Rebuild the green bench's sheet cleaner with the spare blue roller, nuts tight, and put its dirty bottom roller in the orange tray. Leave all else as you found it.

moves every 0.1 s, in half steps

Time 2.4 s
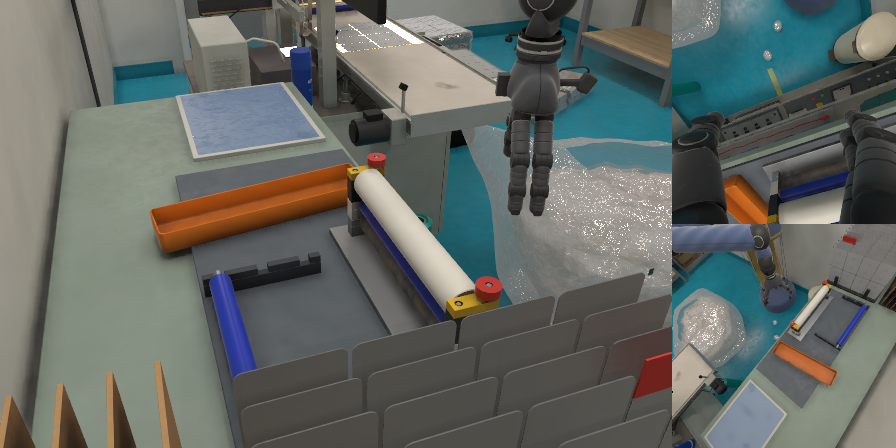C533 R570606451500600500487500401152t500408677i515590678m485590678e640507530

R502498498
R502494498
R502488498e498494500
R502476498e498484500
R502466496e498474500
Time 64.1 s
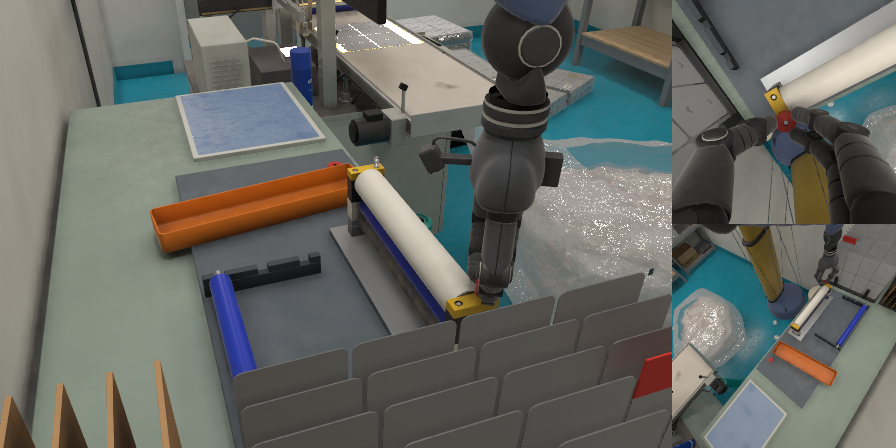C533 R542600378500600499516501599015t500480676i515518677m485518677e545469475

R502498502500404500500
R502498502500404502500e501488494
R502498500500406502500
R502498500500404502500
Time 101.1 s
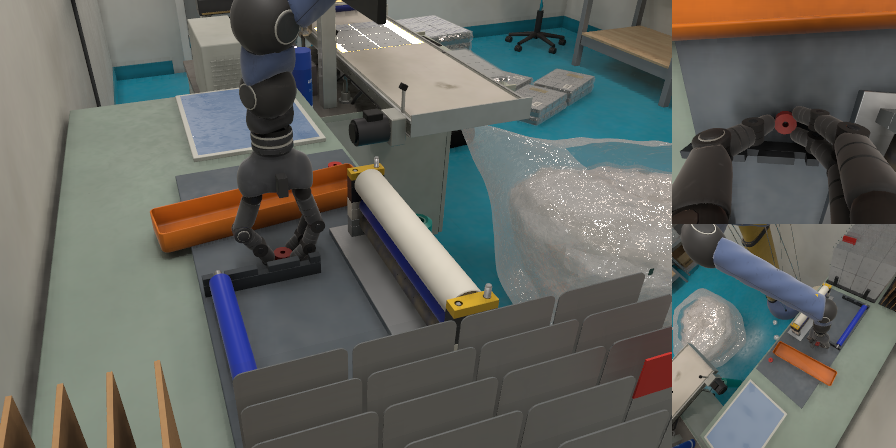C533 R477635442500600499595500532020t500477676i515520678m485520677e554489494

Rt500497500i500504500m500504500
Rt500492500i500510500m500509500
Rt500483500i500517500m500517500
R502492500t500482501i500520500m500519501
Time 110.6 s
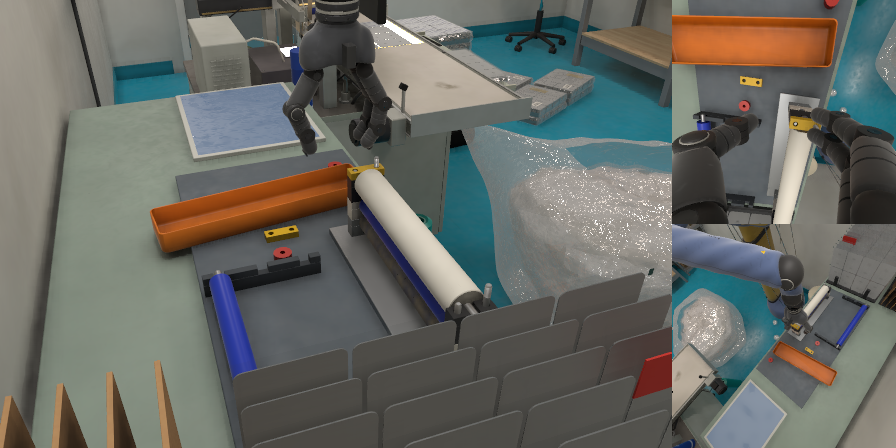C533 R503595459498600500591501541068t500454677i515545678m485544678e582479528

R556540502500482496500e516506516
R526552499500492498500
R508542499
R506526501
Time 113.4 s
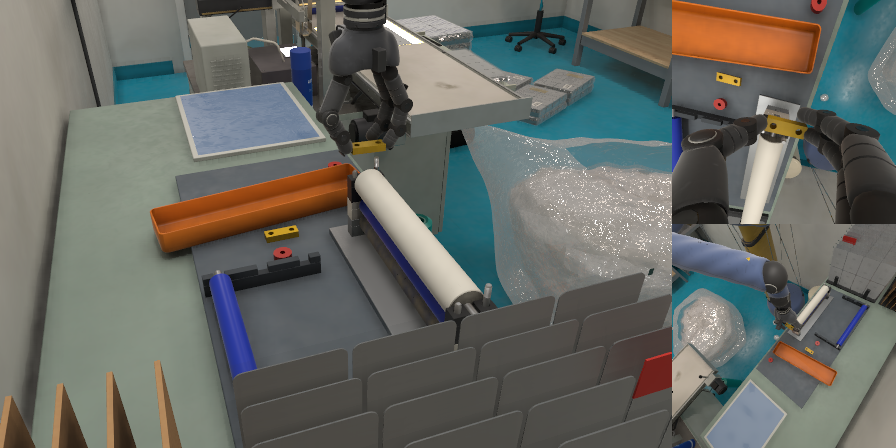C533 R511601468500600499587500549043t500467676i515526676m485539679e589481534

R501580530t500507498i500501500m500487497
R502590516t500508498m500486497
R503594506t500509498i500499500m500485497e470508479
R502592502e468508475
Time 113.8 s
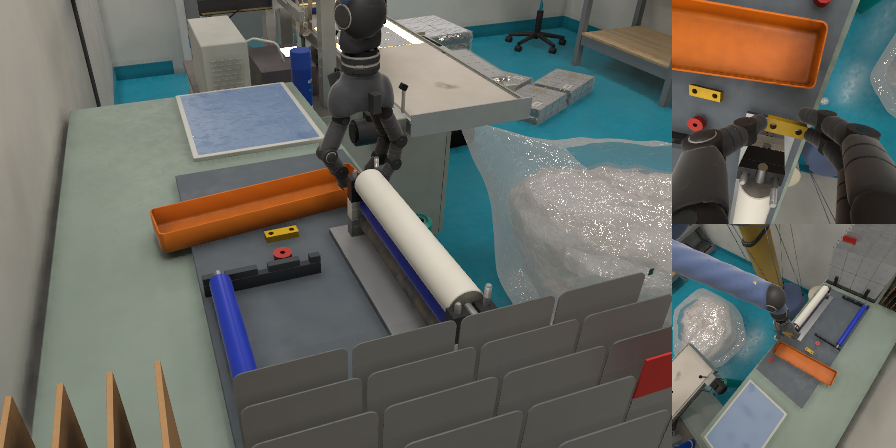C533 R510620473501600500587499549044t500467676i515527676m485538678e586483531

R502576500t500510498i500498500m500484497e474514477
R504560498e484522484
R504536498
R504520498t500509498i500501500m500487497
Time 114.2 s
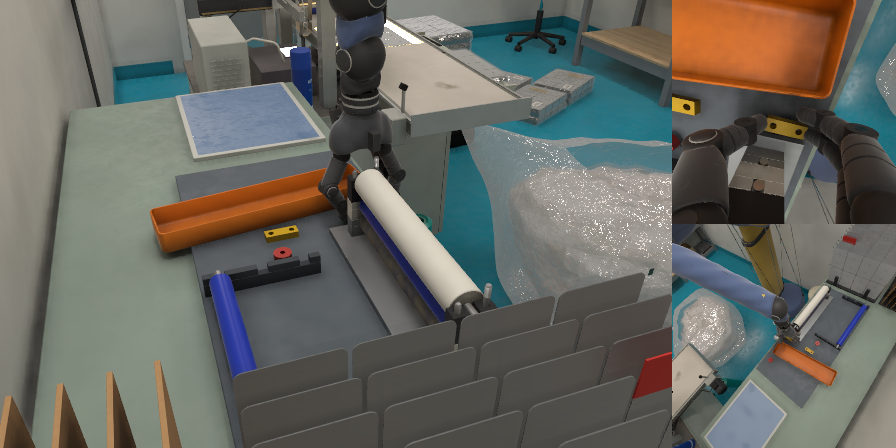C533 R510634474501600500587499549043t500467676i515525676m485538678e582486528

Rt500507499i500502501m500488498
Rt500506499i500503501m500489498
hold
Rm500490498
R502498498t500504499m500492499
R502500498t500501500m500497500
Rt500499500m500501500
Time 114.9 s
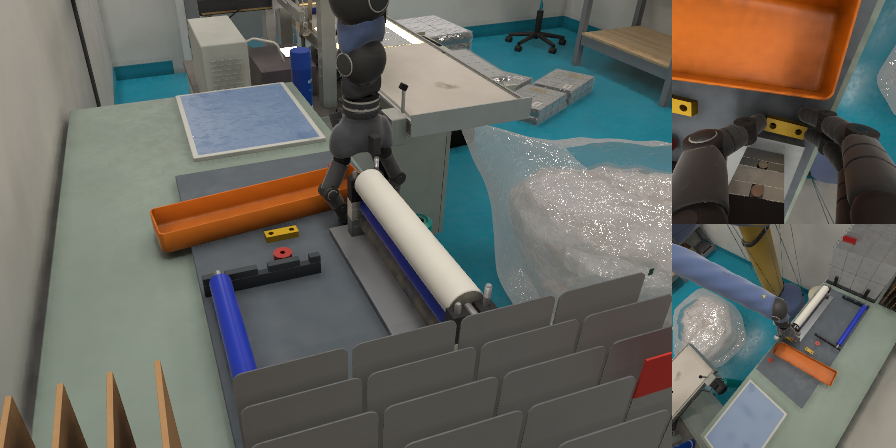C533 R510635473500600500587500549045t500465677i515528677m485539678e581487527

Rt500498500i500502500m500502500
Rt500497500i500504500m500504500
Rt500496500i500505500m500505500
Rt500489500i500512501m500510500
Rt500488500i500511501m500512500
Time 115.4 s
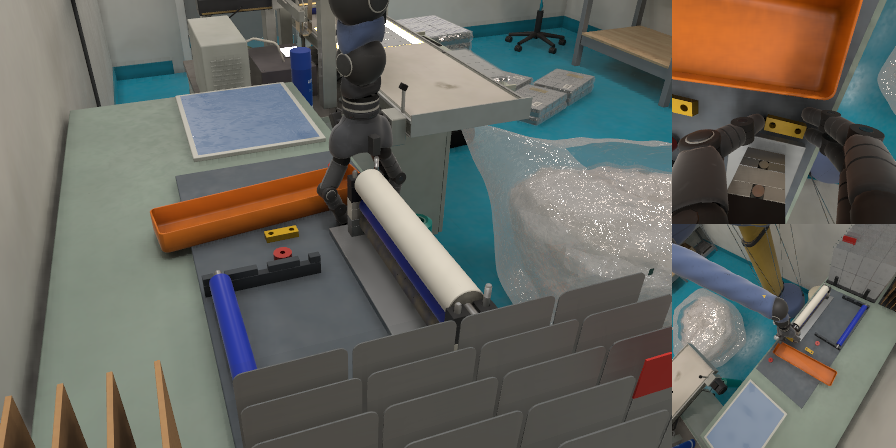C533 R510635473500600500587500549055t500460677i515534677m485541678e581487527

R504496500t500490500i500509501m500512501
R504478500t500498500i500507501
R504452498t500502500i500505500m500505500
R505422494t500503500i500502500m500496500
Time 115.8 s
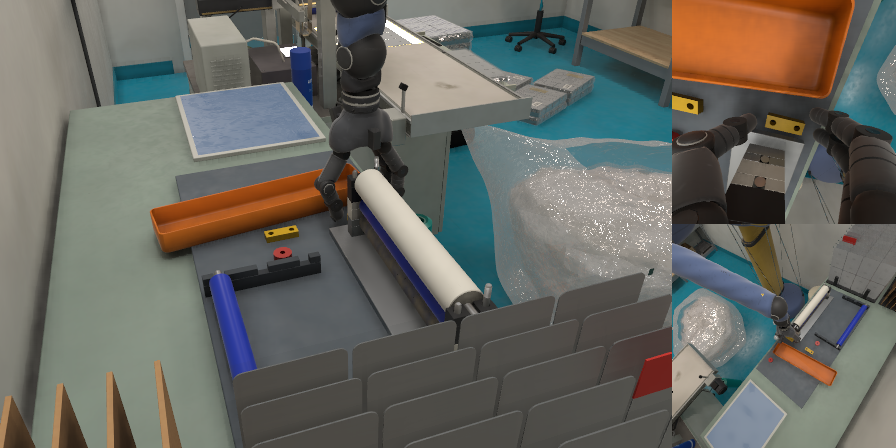C533 R510632474500600500587500549073t500452677i515543678m485552679e584486529

R507400489i500500499m500492500
R508392481500502500500i500499500m500491500
R509396469500504498500
R513406453502504498500
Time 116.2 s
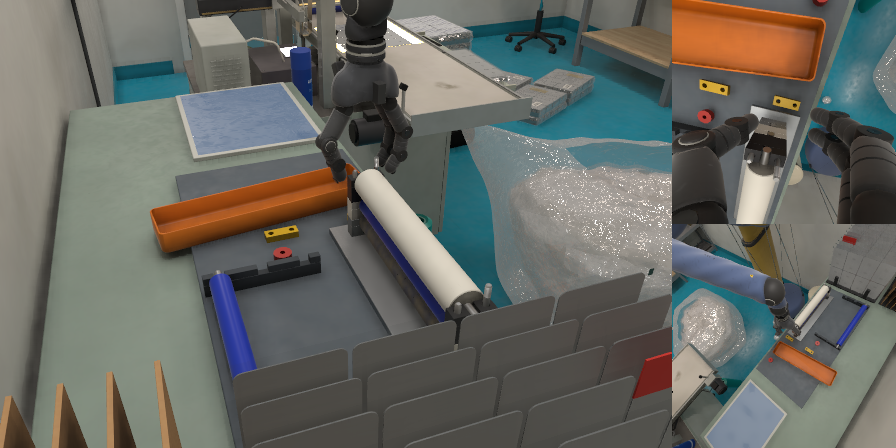C533 R511612471499600499588502548067t500455677i515544678m485545678e589483534

R517416437502506498500
R523432420500508498500
R526448408500508498500
R529468400500508498500
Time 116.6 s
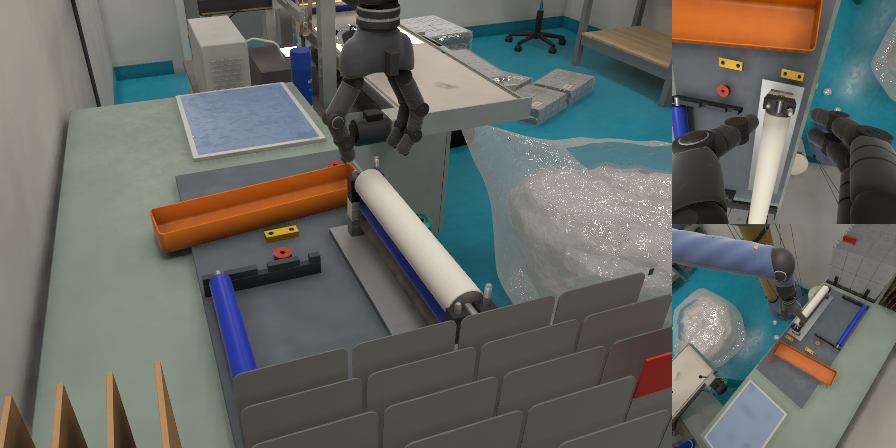C533 R515596454499600500590501543066t500455677i515543678m485544678e586481531

R529486396500510498500
R529494394500510498500
R529500394500510498500
R531506399498510500500
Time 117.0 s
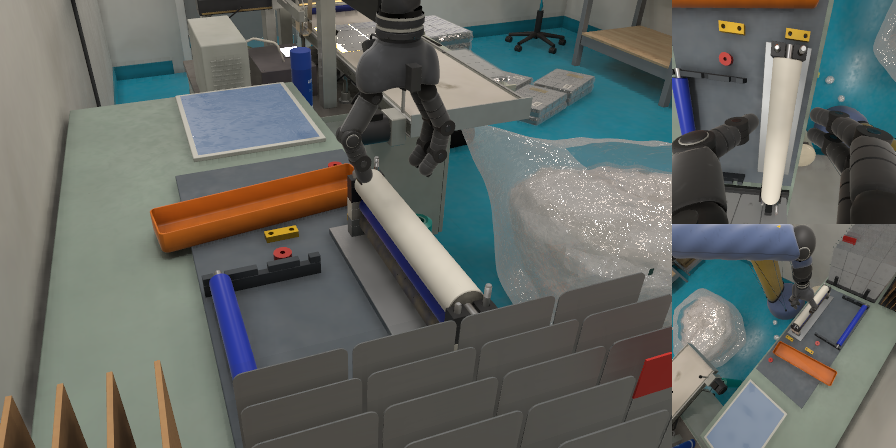C533 R521594432500600501593500536066t500455677i515543678m485544678e574481520

R528514406498508500500
R521532434500506500500
R512550459
R508558485e478488478
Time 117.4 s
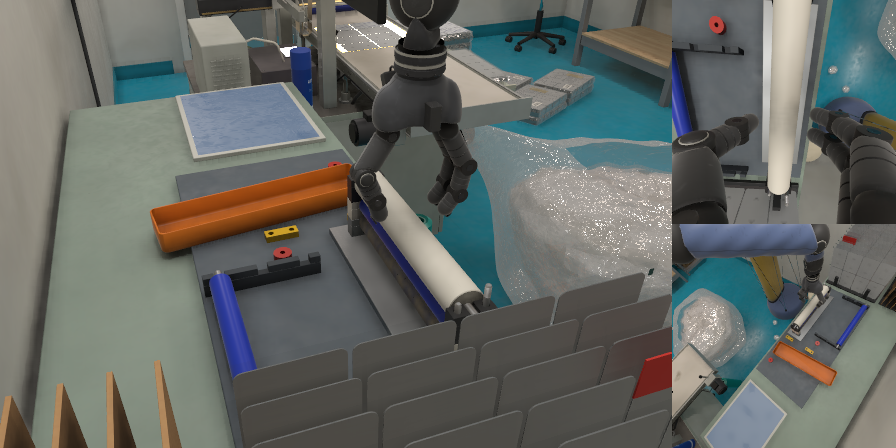C533 R525601418500600501595500532066t500455677i515543678m485544678e565483510

R504556496498500500500e488486485
R502538500
R504524502
R502506500
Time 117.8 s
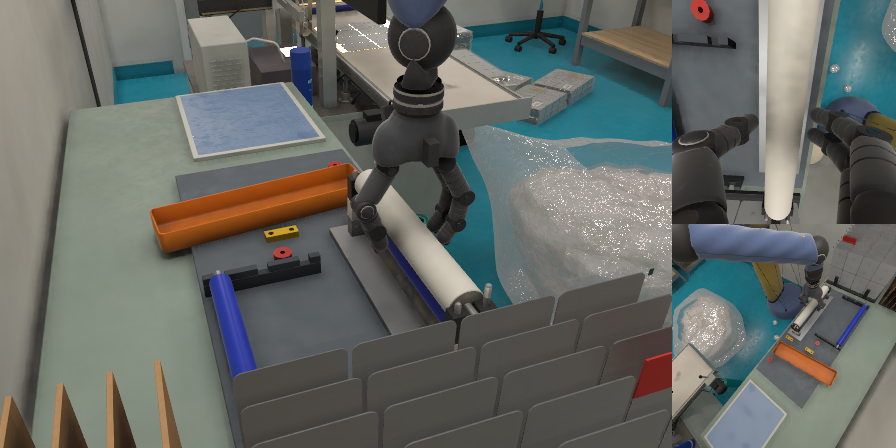C533 R525611417500600500595500532066t500455677i515543678m485544678e563482507

hold
hold
hold
R504496500t500508500i500492500m500491500
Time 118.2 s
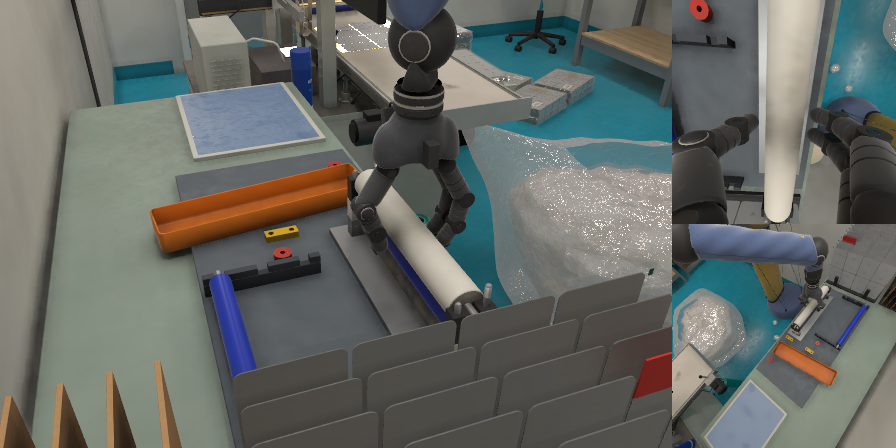C533 R525611417500600500595500532066t500455677i515543678m485543678e563482507

R504494500t500512500i500488500m500488500
Rt500512500i500488500m500488500
Rt500503499i500498499m500497499
Rt500510497i500493498m500492498
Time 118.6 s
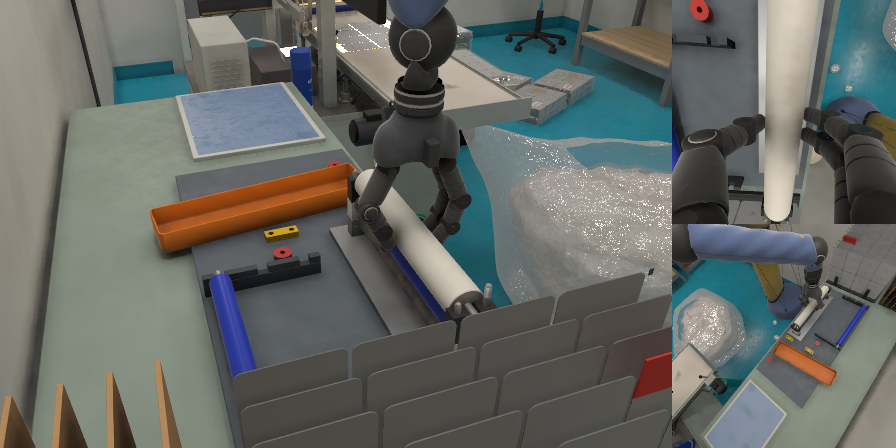C533 R525611417500600500595500532046t500465676i515533678m485533678e563482508

Rt500519494i500486496m500486496
Rt500524492i500481495m500481495
hold
Rt500524492i500482495
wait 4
R504492500
R504470500
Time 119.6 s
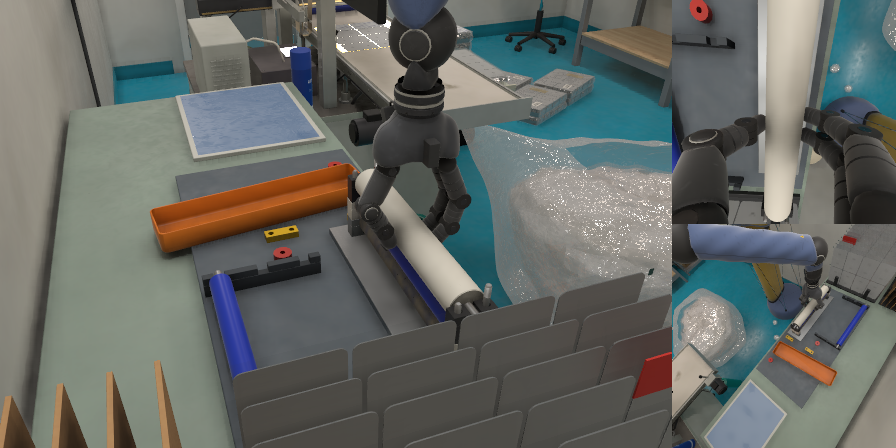C533 R525611418500600500595500532041t500467676i515531677m485531678e563482508

R502446498
R495430491498502502500
R482430482497502506500
R458462463497500512500e488486485
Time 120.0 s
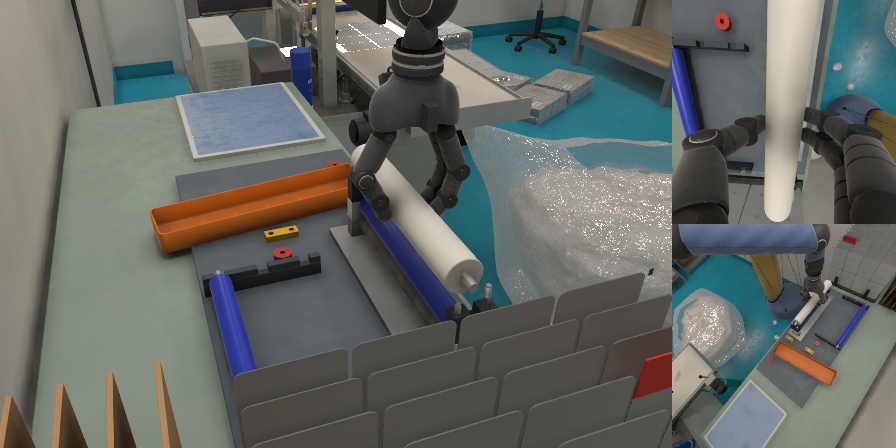C533 R523599416498600499595503531041t500468676i515532677m485531678e565479510

R435500447496500516500e472498465
R422530438494500519500e465512454
R420542435494500521500e465518454
R422548438494500521500e467524454
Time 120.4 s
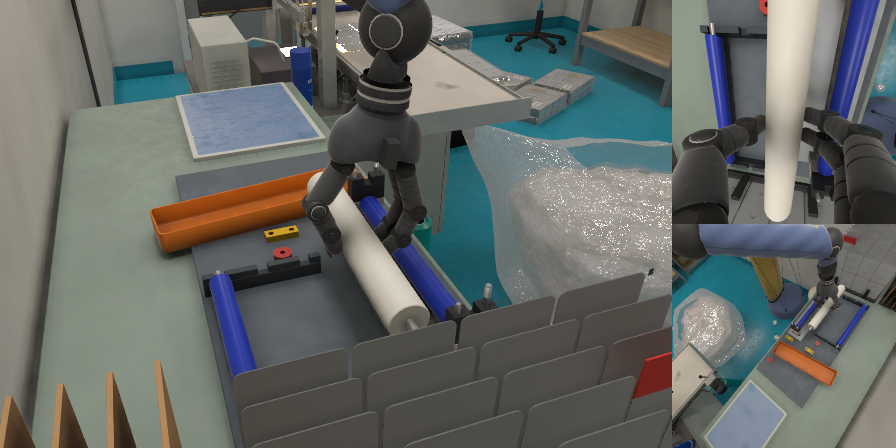C533 R505606402484599495594517531041t500468676i515532677m485532678e557480500

R426546440492500521500e472528457
R426548440492500521500e473532455
R429548444494500521500t500523493i500481495m500481495
R444550456494500517500
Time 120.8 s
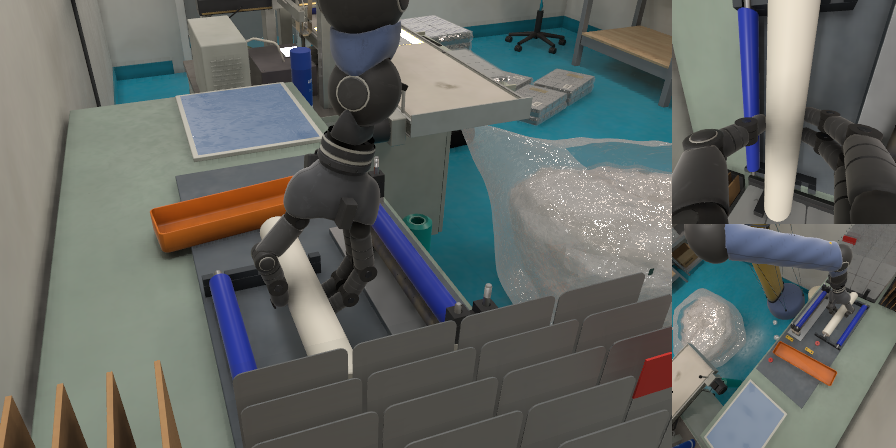C533 R490616391473596491591529530041t500468676i515532678m485532678e551486489

R467552470495500514500
R487538487e494526481
R500522496e497512492
hold
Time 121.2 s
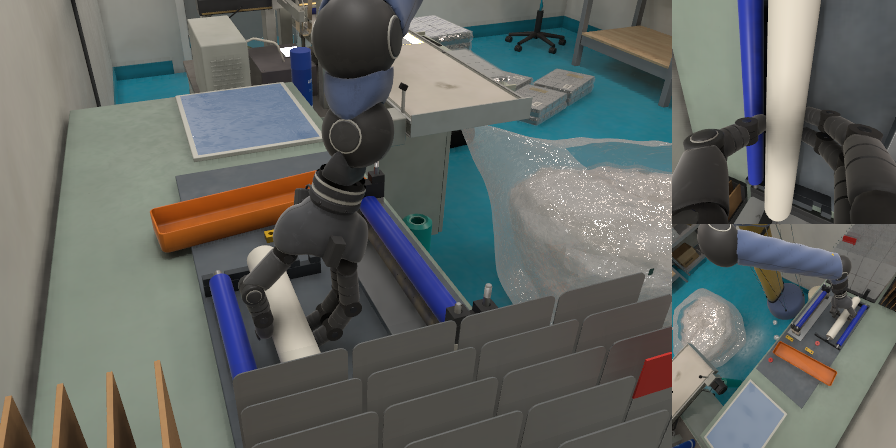C533 R485625387468594489589534529041t500468676i515532678m485532678e549490484

hold
R502494498
hold
hold
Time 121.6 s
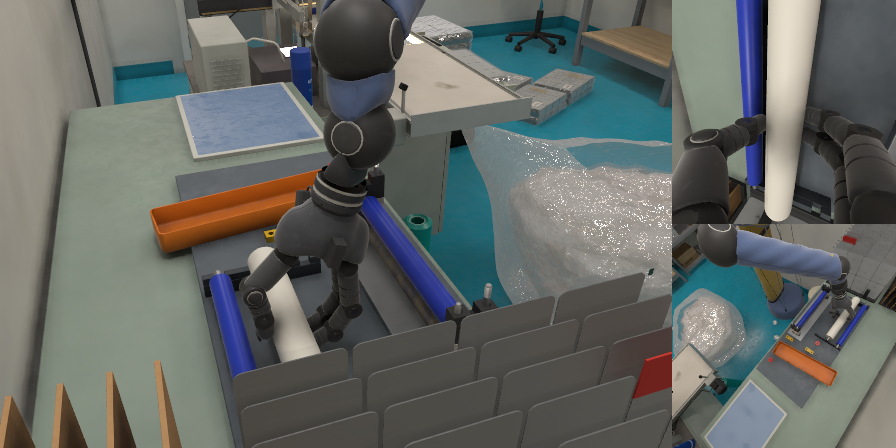C533 R485626387467594489589535529041t500468676i515532678m485532678e549490485

hold
R502508500500498504500
R502524502499498506500
R504526502499500506500
R504516500
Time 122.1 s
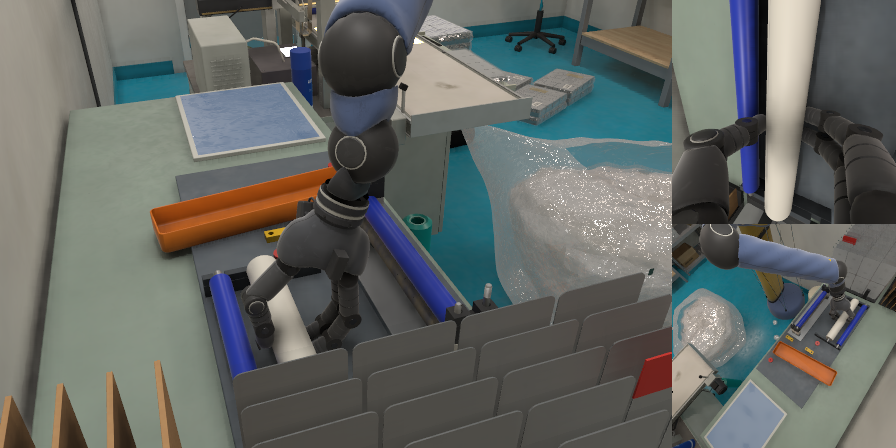C533 R484631388464593488588537529041t500468676i515532678m485532678e549493485

R504506498
hold
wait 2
R504496500t500511497i500490498m500490498
R502498500t500501500i500499500m500499500
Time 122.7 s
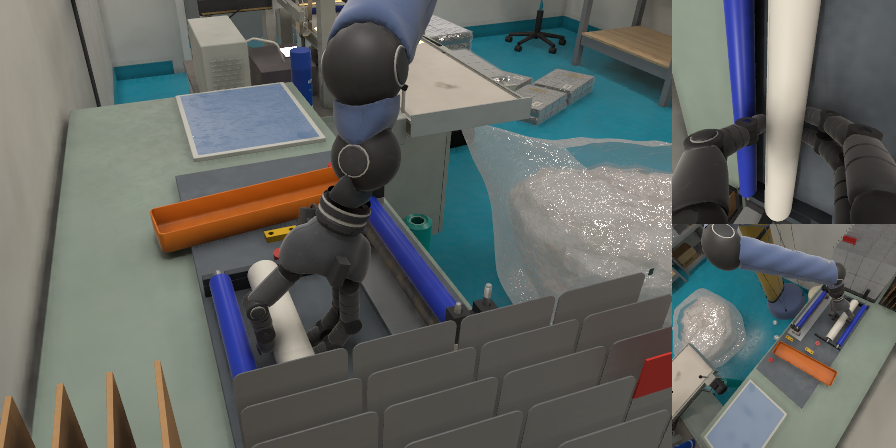C533 R485632388464592488588538529042t500468676i515532678m485532678e549494484

Rt500499500i500501500m500501500
Rt500498500i500503500m500503500
Rt500497500i500504500m500504500
Rt500495500i500505500m500505500
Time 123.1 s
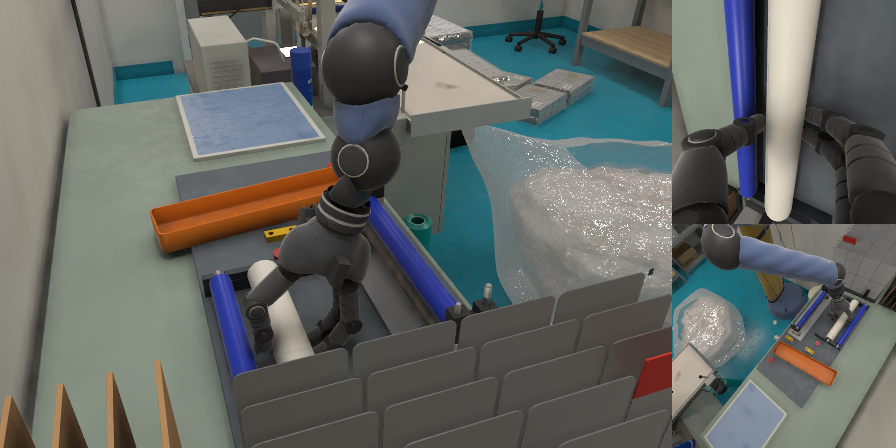C533 R484632388464592488588538529047t500465676i515535678m485534678e549494484

Rt500495500i500505500m500506500
R506494501i500505500m500506500
R514478503i500505500m500506500
R520456504i500504500
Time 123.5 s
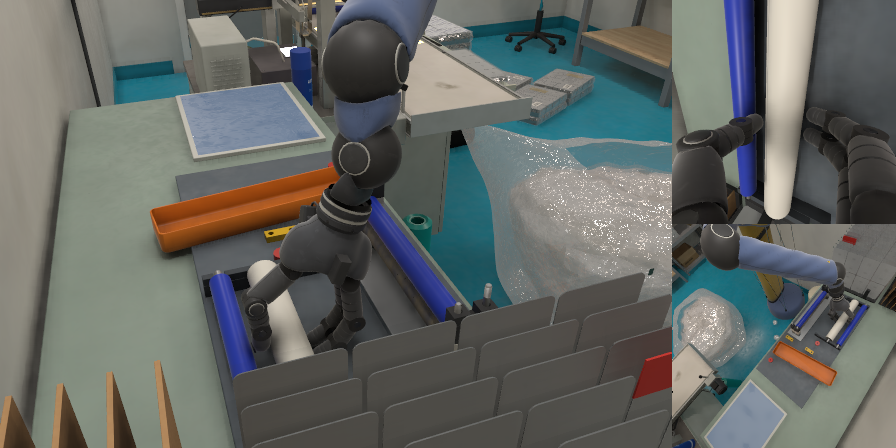C533 R485632388464593488588538529056t500461676i515539678m485539678e549493486

R525436511500502500500i500499500m500500499
R532426519500508498500m500498500e515468530
R536432544503526494500e513466528
R537442566503546490500
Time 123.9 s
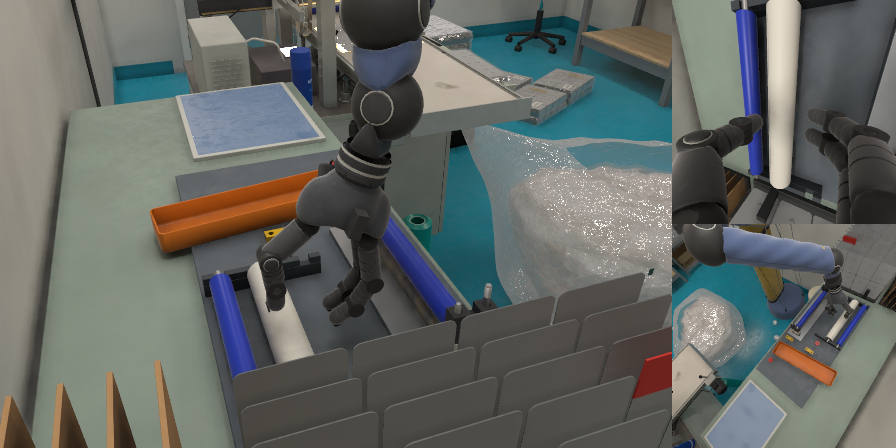C533 R491617393464593491590537522056t500460676i515539678m485539678e553487492

R535456584501558486500
R533466592502564484500
R532472596502566484500
R530470596499566486500
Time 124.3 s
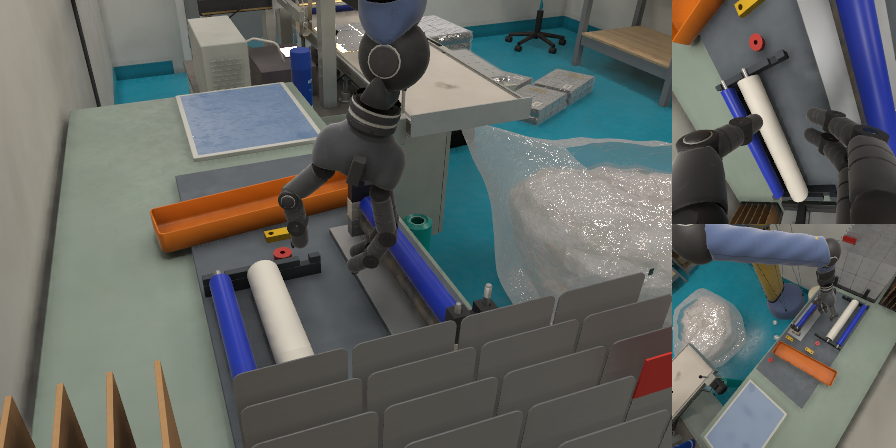C533 R497610410471596503595529486056t500460676i515539678m485539678e558484501

R530470598497566486500e530488543
R532470598495568485500e535490548
R532470598493568487500e541490551
R532474598493566487500
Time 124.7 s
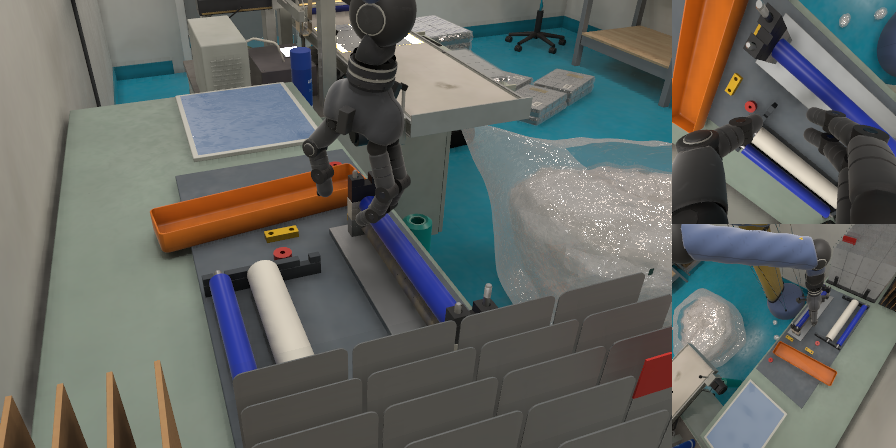C533 R504605431484598510579519442056t500460676i515539678m485539678e566482512

R532474598491566489500
R532482600491566489500
R527500585491556493500
R520518562492540495500
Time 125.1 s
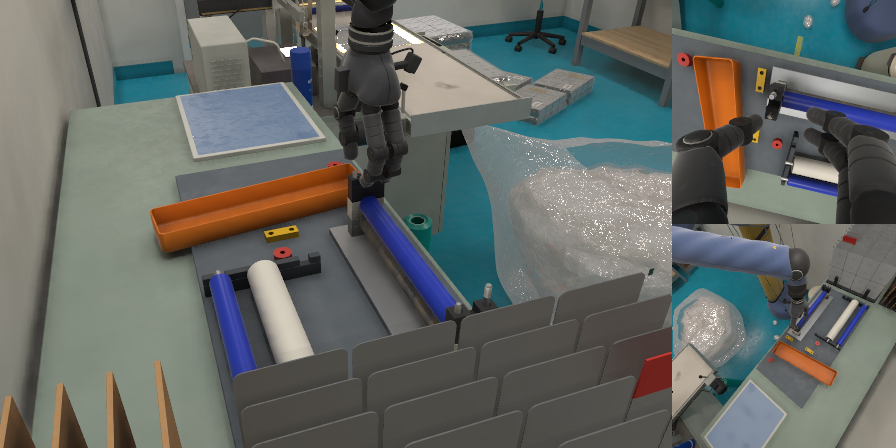C533 R511601453496600506540507409056t500460676i515539678m485539678e579482526

R511534533496522498500
R505544511
R502538500
R502522498
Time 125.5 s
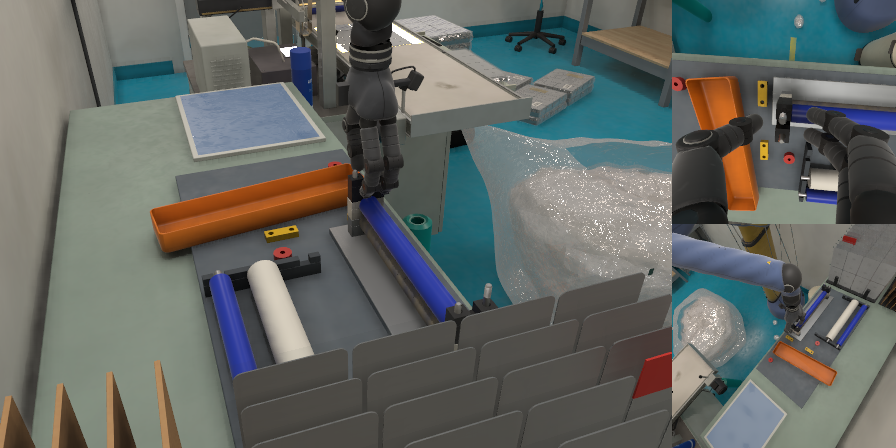C533 R512610458498600505531505405056t500460676i515539678m485539678e581484527

R504506500
hold
hold
hold
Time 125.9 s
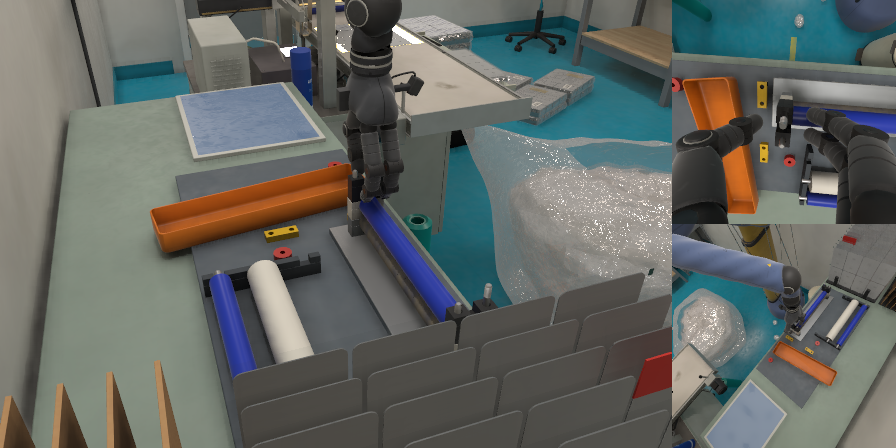C533 R512611458498600505531505405056t500460676i515539678m485539678e581485527

hold
hold
hold
R502496498
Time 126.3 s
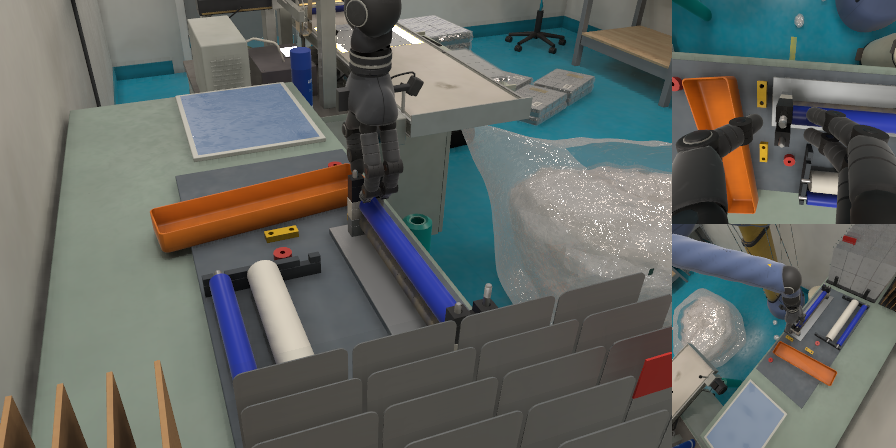C533 R512611458498600505531505405056t500460676i515539678m485539678e581485527

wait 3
R502498498t500508500i500492500m500492500
Rt500512500i500488500m500488500
R502498500t500512500i500488500m500488500
Rt500512500i500488500m500488500
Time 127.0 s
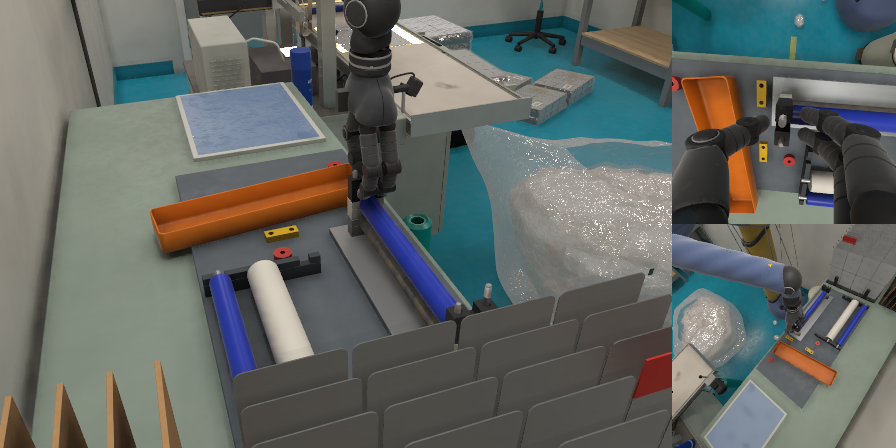C533 R512611458498600505531505405035t500471676i515529678m485529678e581485527

Rt500512500i500488500m500488500
R502496498t500501500i500499500m500499500
Rt500506498i500496499m500495499
Rt500511496i500492497m500492497
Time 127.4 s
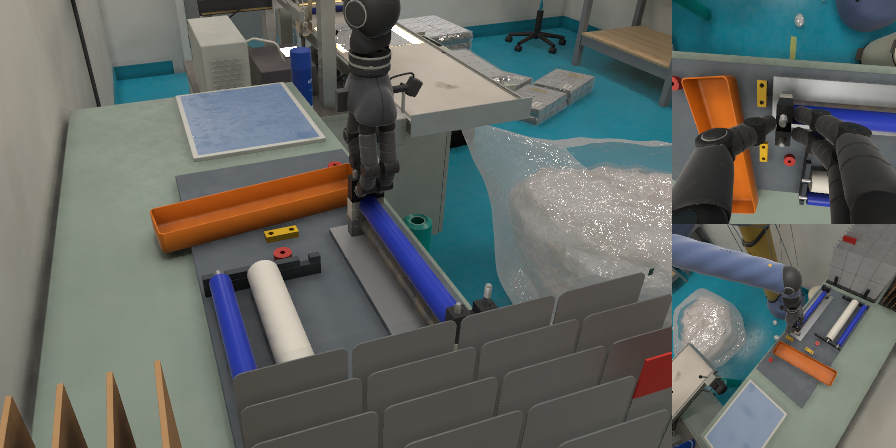C533 R511611458498600505531505405020t500478677i515521678m485521678e581485527

Rt500515494i500488496m500488496
Rt500513495
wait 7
R504492498
R504472498
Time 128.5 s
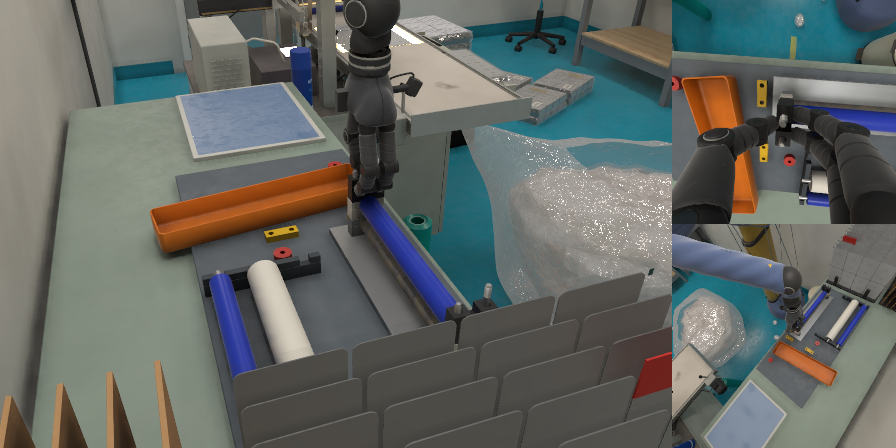C533 R511611458498600505531506405014t500482675i515519677m485519677e581485527

R504450498
R504430498
R504424498
R502424498e504484504
